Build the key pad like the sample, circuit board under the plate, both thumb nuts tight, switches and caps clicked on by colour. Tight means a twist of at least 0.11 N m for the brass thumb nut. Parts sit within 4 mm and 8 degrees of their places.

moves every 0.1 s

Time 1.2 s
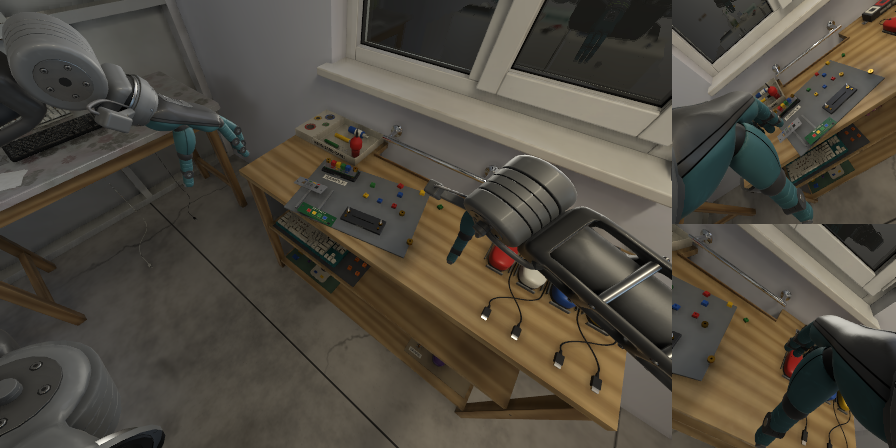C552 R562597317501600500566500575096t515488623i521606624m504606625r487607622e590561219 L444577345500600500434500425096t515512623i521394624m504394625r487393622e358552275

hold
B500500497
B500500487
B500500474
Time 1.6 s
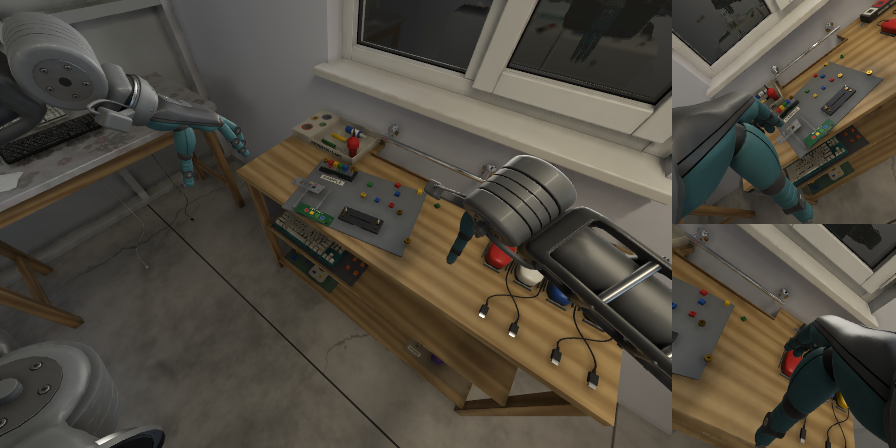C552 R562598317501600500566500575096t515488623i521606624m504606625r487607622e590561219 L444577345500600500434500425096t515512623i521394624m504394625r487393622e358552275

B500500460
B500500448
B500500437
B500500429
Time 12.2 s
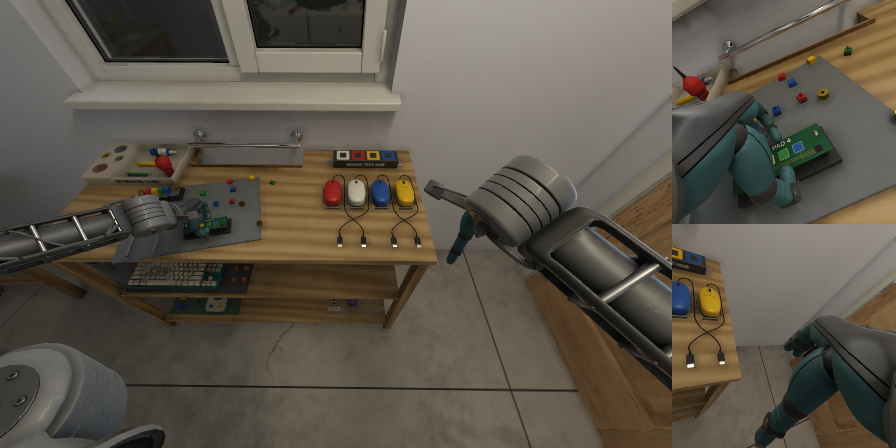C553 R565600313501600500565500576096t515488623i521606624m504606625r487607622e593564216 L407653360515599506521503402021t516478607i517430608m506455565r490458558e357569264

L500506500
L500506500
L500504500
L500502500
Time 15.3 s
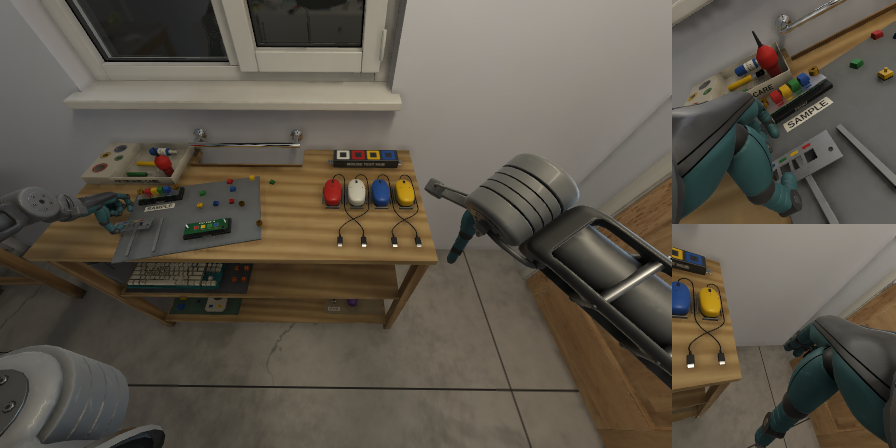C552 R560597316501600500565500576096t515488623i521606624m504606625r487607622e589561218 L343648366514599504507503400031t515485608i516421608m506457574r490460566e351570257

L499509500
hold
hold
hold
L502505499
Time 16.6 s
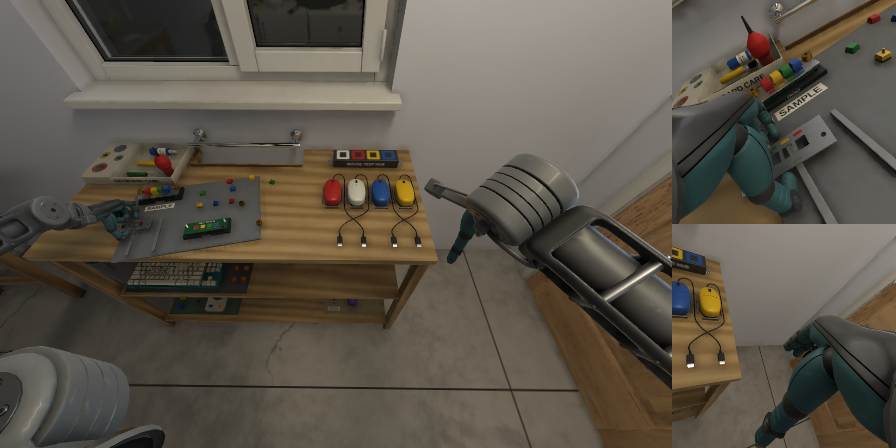C552 R560597316501600500565500576096t515488623i521606624m504606625r487607622e589561218 L343655365514599503506502400031t515485608i516421608m506457574r490460566e351573259

hold
Lt501495498i501505499
L500500499
Lt501496499i501505499
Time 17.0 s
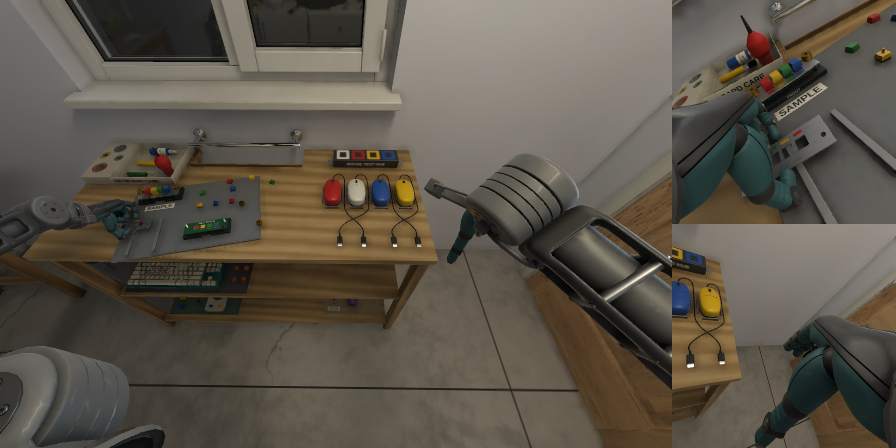C552 R560597316501600500565500576096t515488623i521606624m504606625r487607622e589561218 L343655365514599503506502400025t516481606i517426607m506457574r490460566e351573259

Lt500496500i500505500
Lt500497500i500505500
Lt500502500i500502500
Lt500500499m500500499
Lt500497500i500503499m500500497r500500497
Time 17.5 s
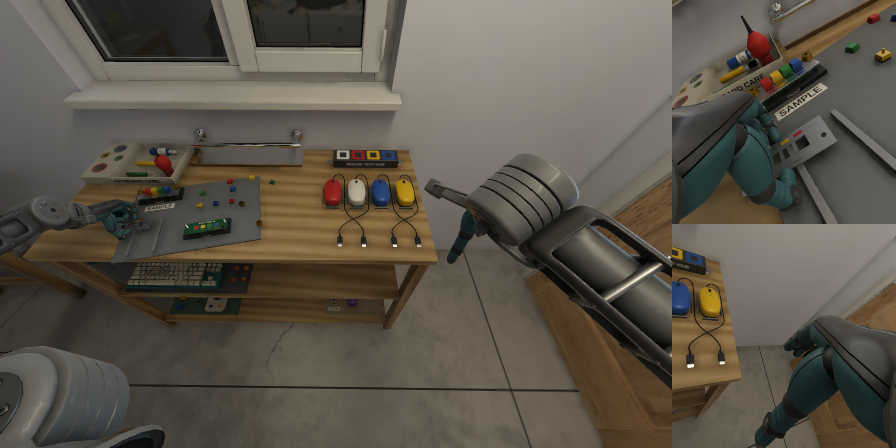C552 R560597316501600500565500576096t515488623i521606624m504606625r487607622e589561218 L343655365514599503506502400022t516480606i517429607m506457574r490460566e351573259

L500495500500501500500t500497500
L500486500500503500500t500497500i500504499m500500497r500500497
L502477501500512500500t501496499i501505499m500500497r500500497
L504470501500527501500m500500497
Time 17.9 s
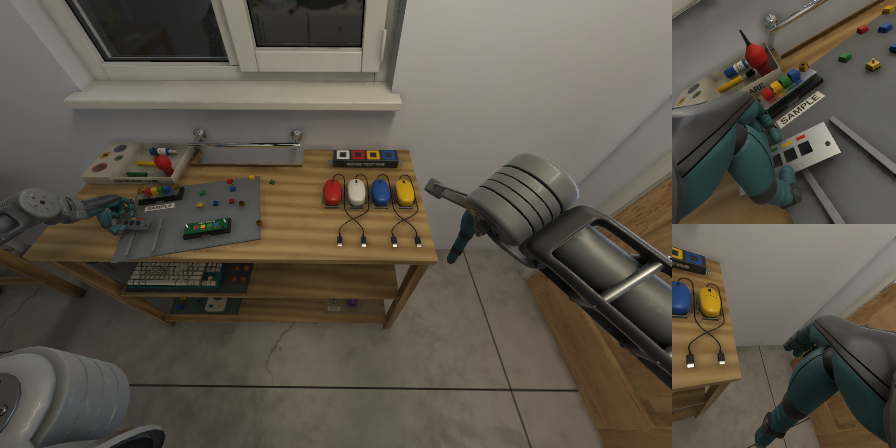C552 R560597316501600500565500576096t515488623i521606624m504606625r487607622e589561218 L343649365514599501495502400018t517477606i517433607m506457570r490460561e351573258

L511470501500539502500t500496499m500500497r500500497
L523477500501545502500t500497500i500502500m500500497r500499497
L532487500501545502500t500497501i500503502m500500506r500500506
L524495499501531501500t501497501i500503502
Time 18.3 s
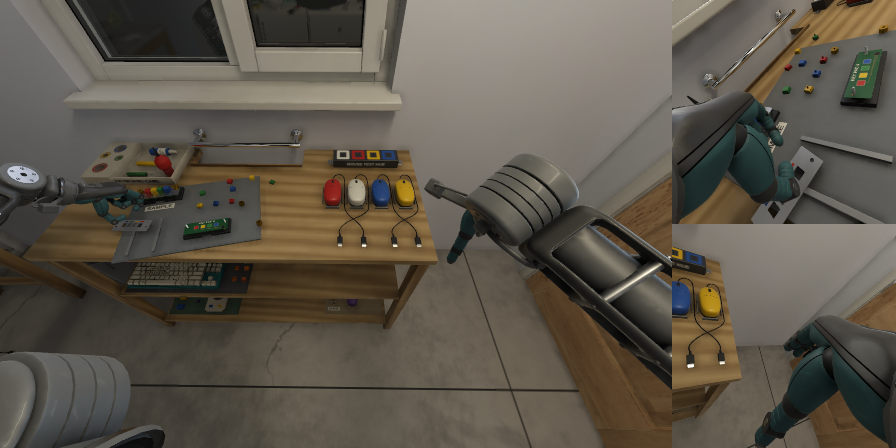C552 R561597316501600500565499576096t515488623i521606624m504606625r487607622e589561218 L352641365510599495440502420012t517473606i518436608m506457571r490460563e352580263

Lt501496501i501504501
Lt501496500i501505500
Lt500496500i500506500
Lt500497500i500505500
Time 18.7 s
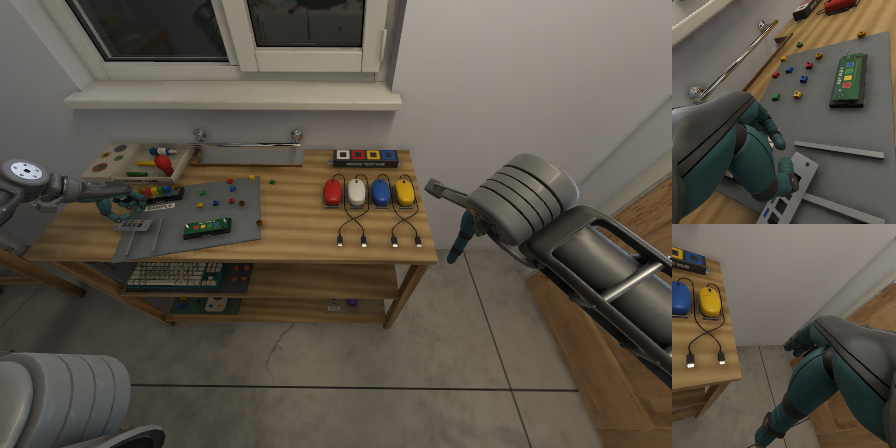C552 R560597316501600500565500576096t515488623i521606624m504606625r487607622e589561218 L353641365509599495437502423004t518468607i518442608m506457574r490460566e353581266

Lt500497500i501506500
Lt500497499i501506499
Lt500497499
Lt500500499i500498500
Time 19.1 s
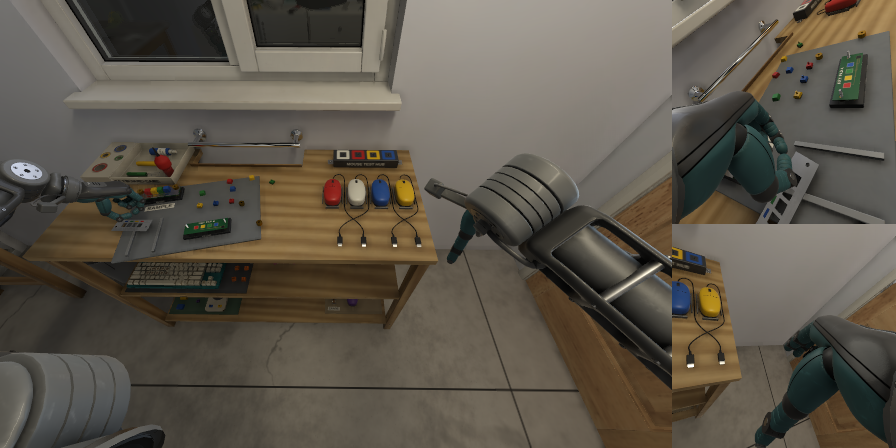C552 R560597316501600500565500576096t515488623i521606624m504606625r487607622e589561218 L353641365509599495437502423000t518464606i519448608m506457574r490460566e353581266

L497501500500497500500t499513500i498482500
L494503500500493500500t497518501i497478500
L490505500500489499500t497516502i497481500
L487506500501487499500t499509501i498489500
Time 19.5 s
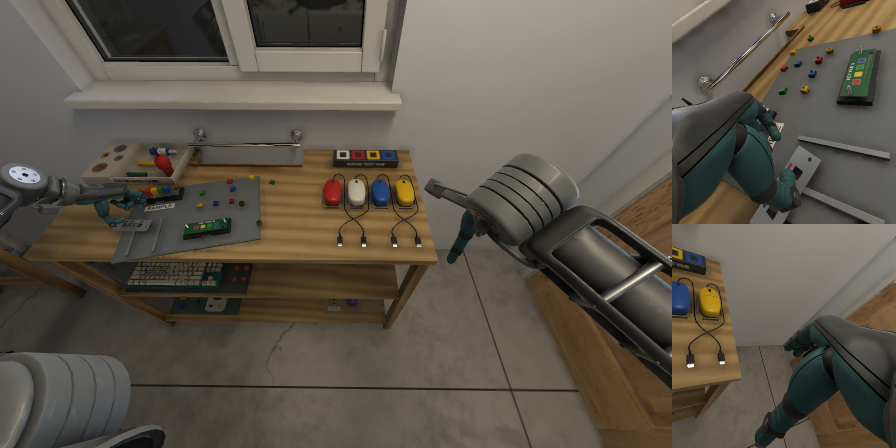C552 R560597316501600500565500576096t515488623i521606624m504606625r487607622e589561218 L351642365511599496445502416027t515482608i516425608m506457574r490460566e352581264

L486506500501485499500
L486507500500484499500
L486507500500484498500
L486507501501484499500
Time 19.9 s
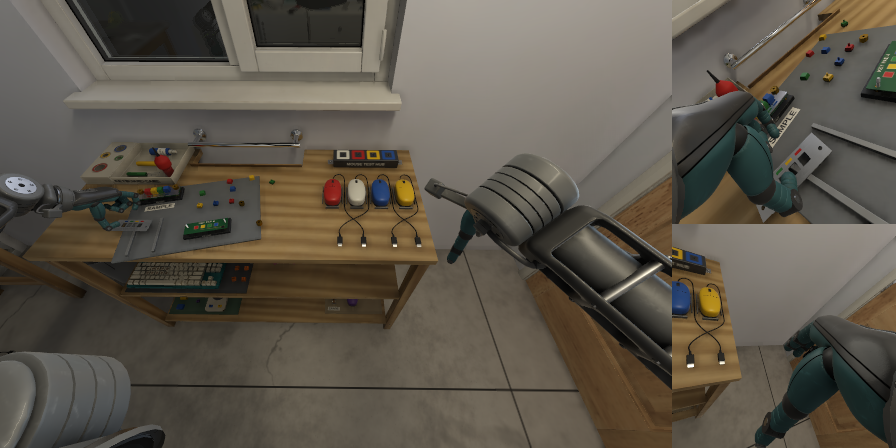C552 R560597316501600500565500576096t515488623i521606624m504606625r487607622e589561218 L345645365513599499465504407031t516485608i516422608m506457574r490460566e352581261

L486508500501484499500
L488510500500485499500
L492510500500486499500
L496509500501489499500
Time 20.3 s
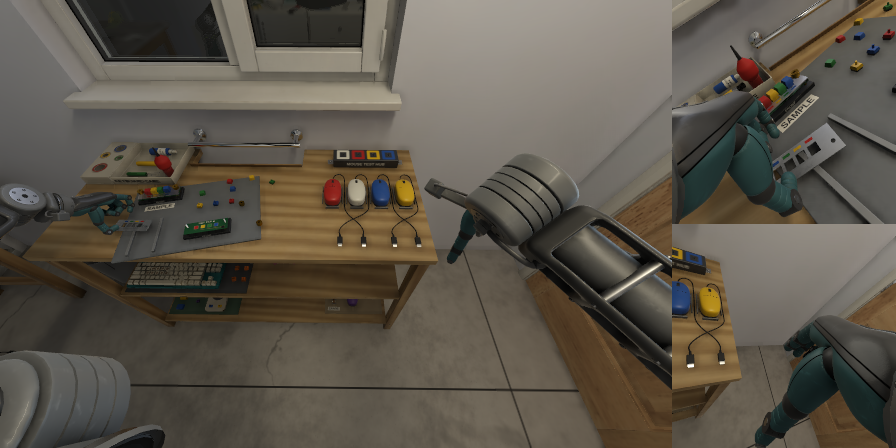C552 R560597316501600500565500576096t515488623i521606624m504606625r487607622e589561218 L341648365514599502484505401031t516485608i516421608m506457574r490460566e351580258

L499506499501493500500
L500504499500497500500
hold
L500500501
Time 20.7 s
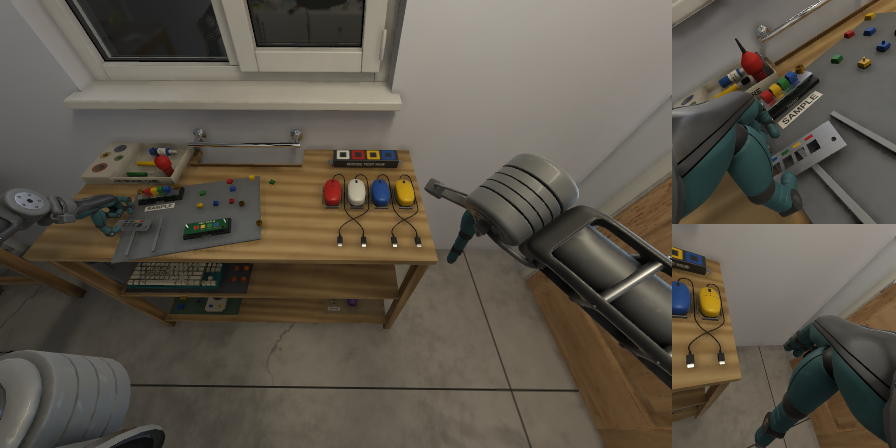C552 R560597316501600500565500576096t515488623i521606624m504606625r487607622e589561218 L341650365514599503489505401031t516485608i516421608m506457574r490460566e351579257

hold
L500501500
L501504501
L501508501
L501511501500499500500
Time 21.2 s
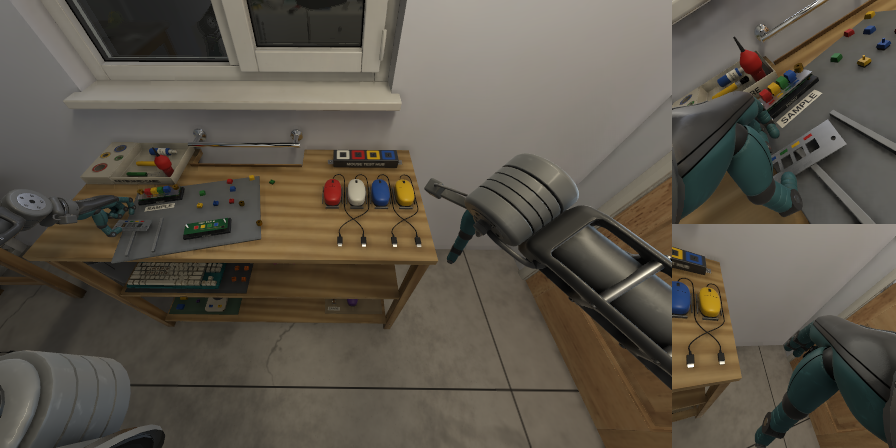C552 R560597316501600500565500576096t515488623i521606624m504606625r487607622e589561218 L341651365514599503488505401031t516485608i516421608m506457574r490460566e351580258

L500512500
L500510500
L500507500
hold
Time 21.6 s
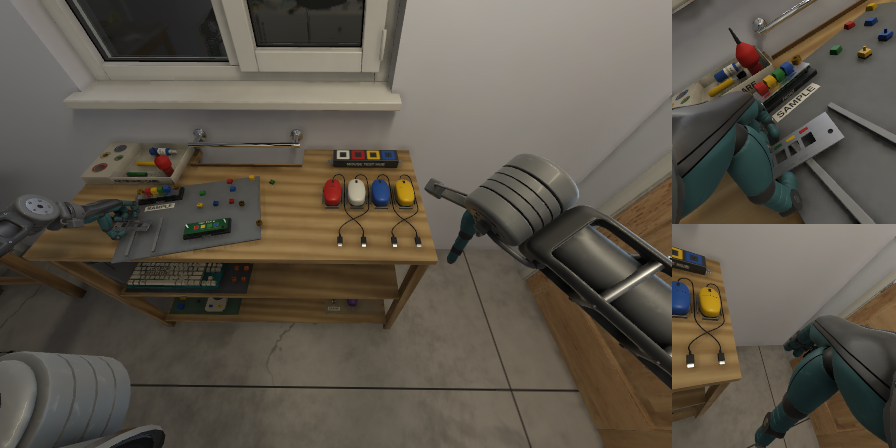C552 R560597316501600500565500576096t515488623i521606624m504606625r487607622e589561218 L341655366514599503489505401031t516485607i516421608m506457574r490460566e352582258

L500502500
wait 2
L501501500t500495499i500505499
L501500499
Li500505500
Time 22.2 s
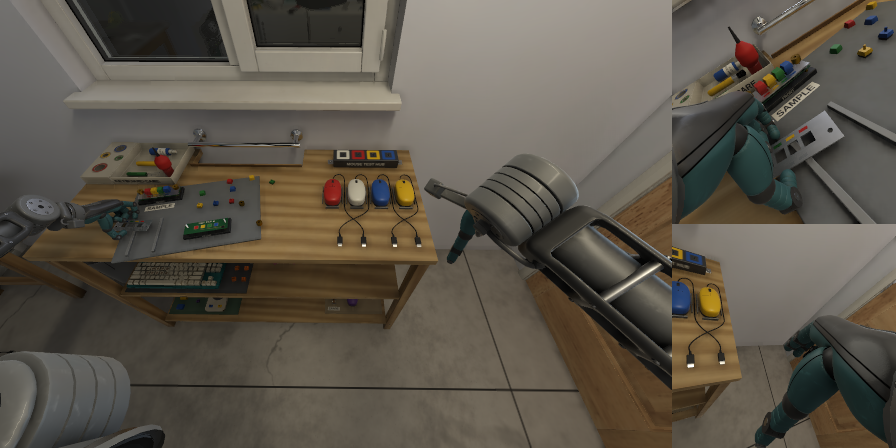C552 R560597316501600500565500576096t515488623i521606624m504606625r487607622e589561218 L341656365514599503489505401026t516481607i516425607m506457574r490460566e352582258

Lt501496500i501505500
L499499500i501505500
Lt500501500i500501500
Lt500500499i500502499m500500499r500500499
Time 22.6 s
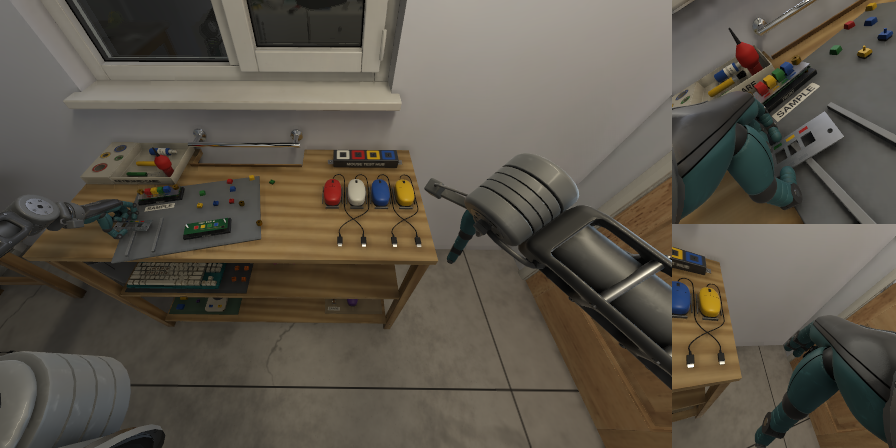C552 R560597316501600500565500576096t515488623i521606624m504606625r487607622e589561218 L341655365514599503489505401022t517480607i517429608m506457574r490460566e352582258

Lt499498499i500503499m500500497r500500497
Lt500498499
Lt500496499i500504499m500500497r500500497
Li501505499m500500497r500500497
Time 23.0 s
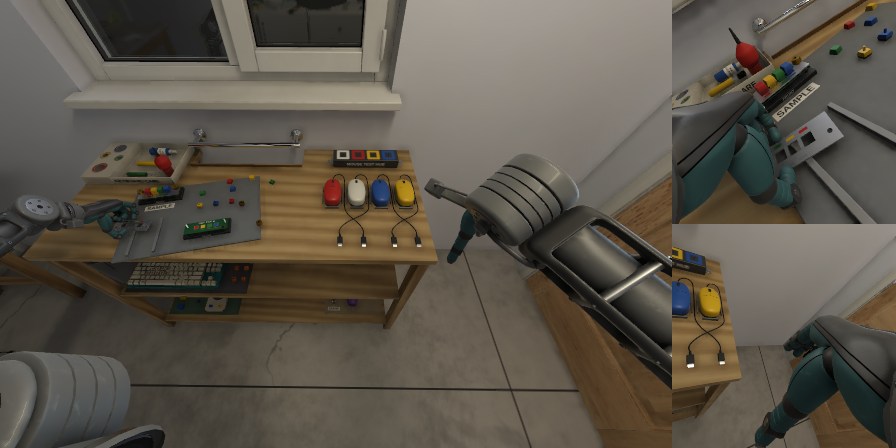C552 R560597316501600500565500576096t515488623i521606624m504606625r487607622e589561218 L341655365514599503489505401021t517479606i517429608m506457570r490460562e352582258

Lm500500497r500500497
Lt500497499m500500497r500500497
L500499500
L500497500m500500497r500499498
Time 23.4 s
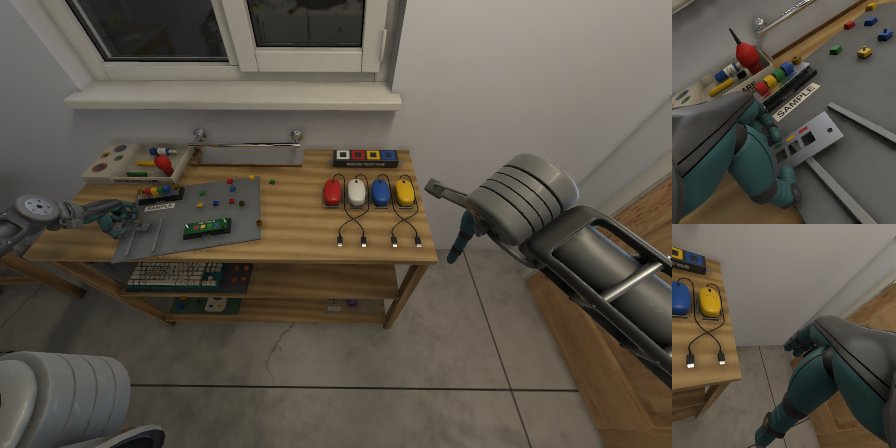C552 R560597316501600500565500576096t515488623i521606624m504606625r487607622e589561218 L341655365514599503489505401021t517479607i517429608m506456567r490460559e352582258

L500493500
L500491500
L500490500m500499499r500499499
L500490500
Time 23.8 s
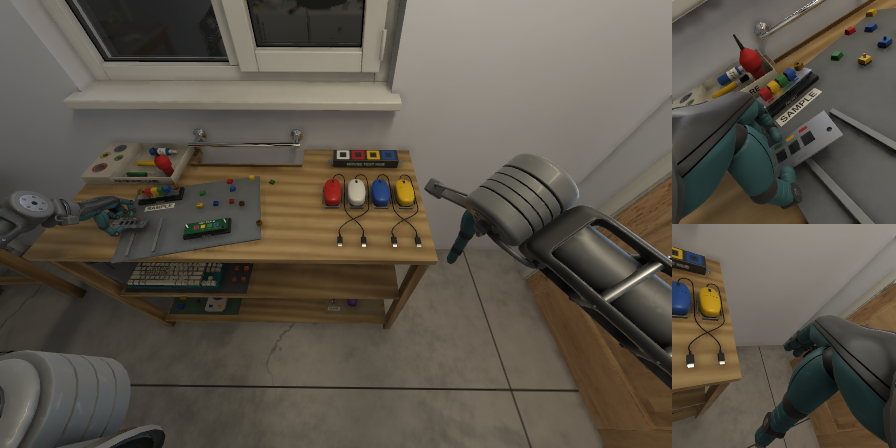C552 R560597316501600500565500576096t515488623i521606624m504606625r487607622e589561218 L341651365514599503489505401021t517479607i517429608m506456565r490458557e351580257

L500492500
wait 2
L500500500
hold
L500499500
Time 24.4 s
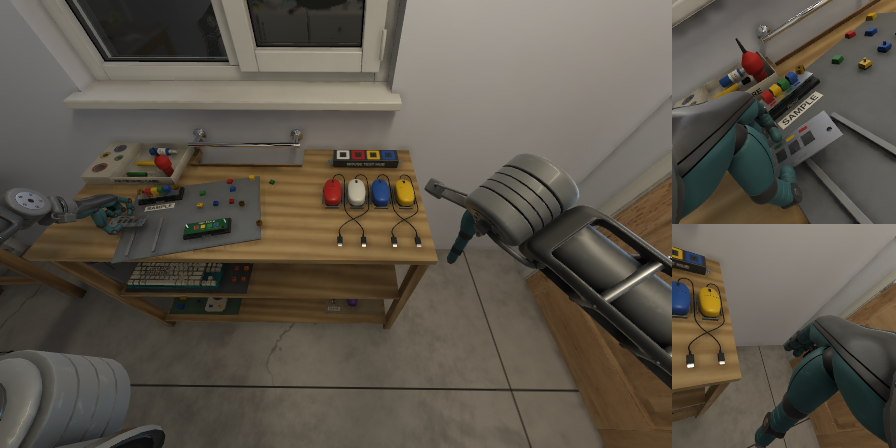C552 R560597316501600500565500576096t515488623i521606624m504606625r487607622e589561218 L341650365514599503489505401021t517479607i517429608m506456564r490458557e351579257

L500495500500503500500
L500491500500506500500
L501487501500511500500
L503484501500516501500
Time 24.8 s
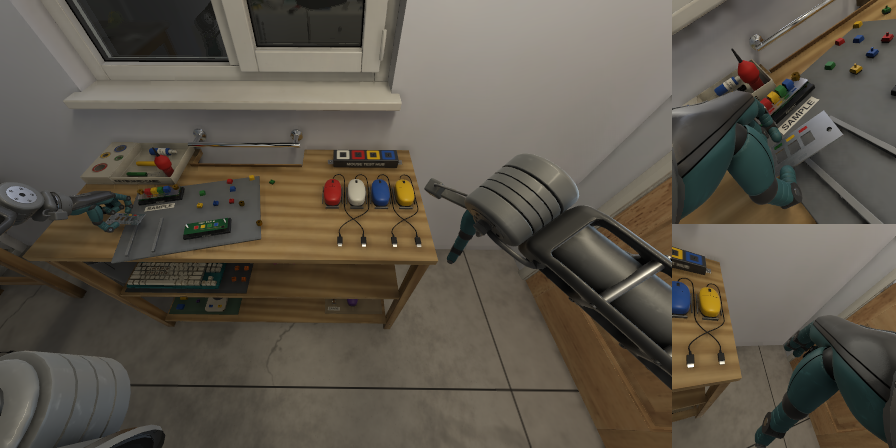C552 R560597316501600500565500576096t515488623i521606624m504606625r487607622e589561218 L341646365514599502479505402021t517479607i517429608m506456564r490458557e351580258

L509484501500523501500
L517486500500528501500
L524491500500531502500
L528496499501532502500
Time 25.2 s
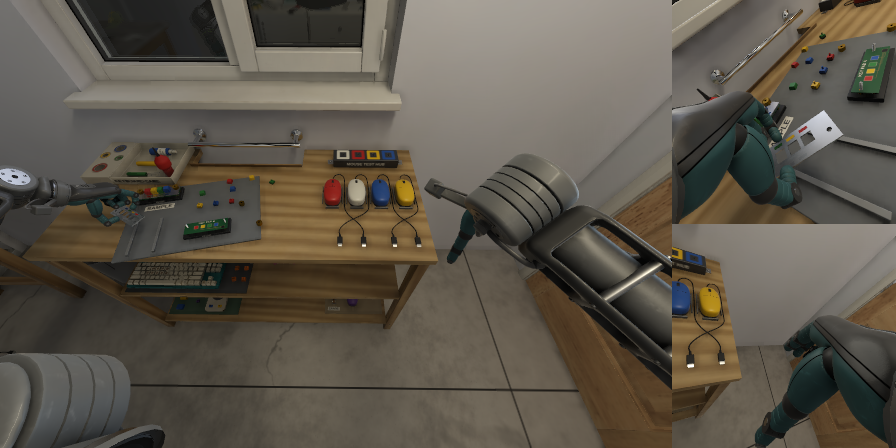C552 R560597316501600500565499576096t515488623i521606624m504606625r487607622e589561218 L348641365512599497444504418021t517479607i517429608m506456564r490458557e352582264

L529499499501533502500
L530500499501533501500
L529500499501533501500
L529500499501533501500
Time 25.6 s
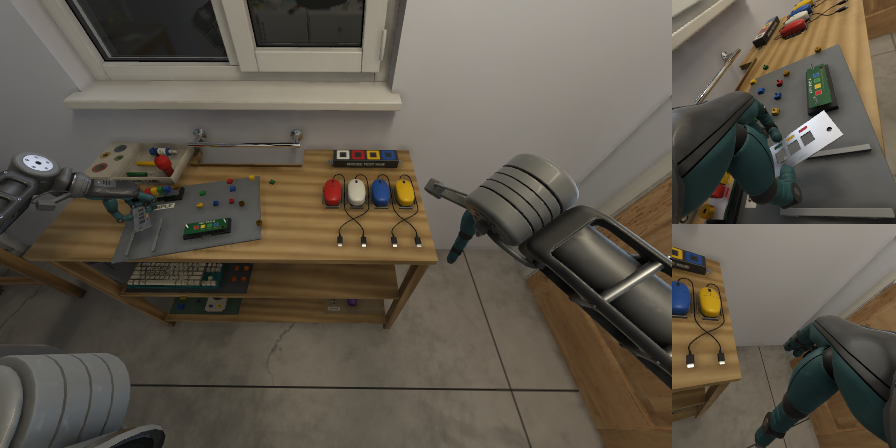C552 R560597316501600500565499576096t515488623i521606624m504606625r487607622e589561218 L360641364508600495413504451021t517479607i517429608m506456564r490458557e355583272

L529500498501533501500
L529500499502533501500
L529500498502533500500
L529500498502533500500
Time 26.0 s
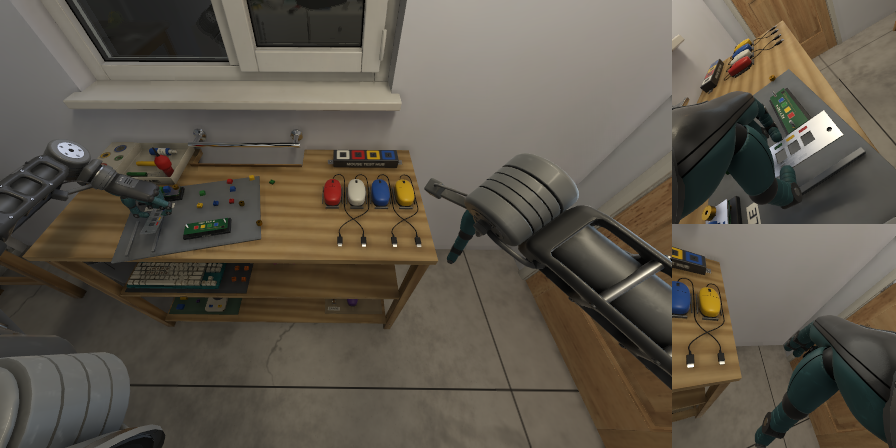C552 R560597316501600500565499576096t515488623i521606624m504606625r487607622e589561218 L371641364504600494400504495021t517479607i517429608m506456564r490458557e358582282

L529499498501532500500
L529500499502532500500
L529500498502533500500
L529500498502533499500
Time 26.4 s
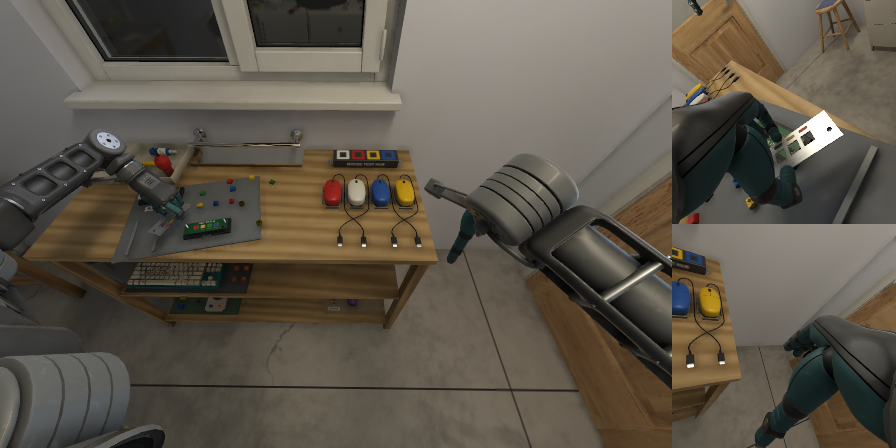C552 R560597316501600500565499576096t515488623i521606624m504606625r487607622e589561218 L381641363502600496406504534021t517479607i517429608m506456564r490458557e362579291

L529499498501533499500
L528500498501533499500
L528500498501533499500
L528500498501532499500
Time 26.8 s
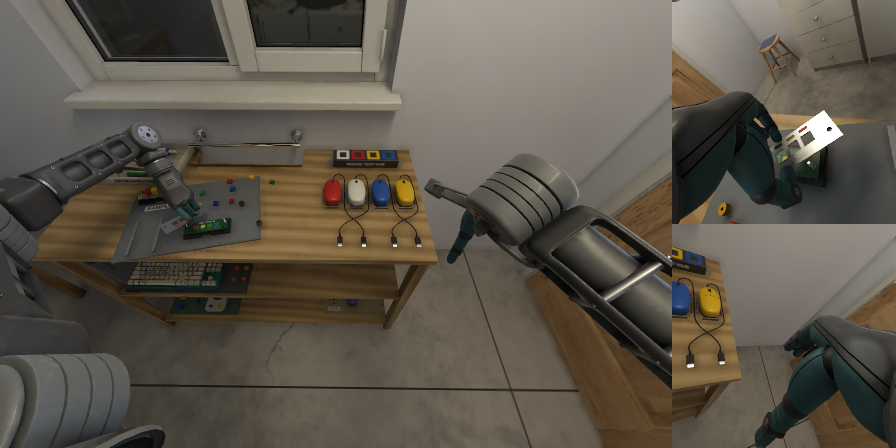C552 R560597316501600500565500576096t515488623i521606624m504606625r487607622e589561218 L394641362502600497435504576021t517479607i517429608m506456564r490458557e368576300

L528500499501531498500
L526500499501530498500
L523501499501526498500
L518502499501521499500
